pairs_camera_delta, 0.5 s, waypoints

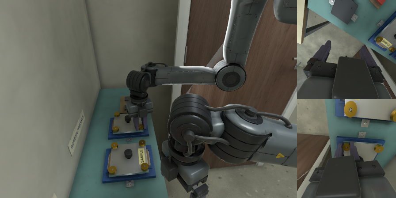R -34 114 702, 1 85 53, -93 20 -31, 23. L 73 211 394, 1 85 53, -47 -46 75, 94. Base. Camera 517, -1 -85 -53

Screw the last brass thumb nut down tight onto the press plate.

R: position x=+0 y=+0 z=+0 rotation rx=+0.3 ry=+29.9 rz=+18.5 grip=-23 | L: position x=+0 y=+0 z=+0 | base forward=+0 left=+0 turn_left=+0.0
